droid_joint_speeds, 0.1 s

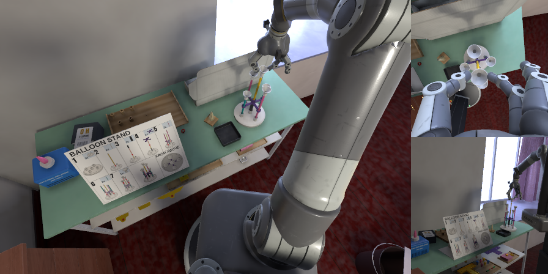R joints 11 32 15 89 -26 59 66, 700 1 342, 17 0 -99, 27 -96 5, 34, tips 0 -31 176, 30 95 176, 0 27 177, -30 94 176. Torso joints 866. Camera 5 165 938, 48 6 -87, 12 -99 0

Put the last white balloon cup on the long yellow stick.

[0.00, 0.02, -0.01, 0.03, 0.01, -0.06, 0.02, 0.87, 0.000, 0.000, 0.000, 0.000, 0.000, 0.000, 0.000, 0.000, 0.000, 0.000, 0.000, 0.000, 0.000]
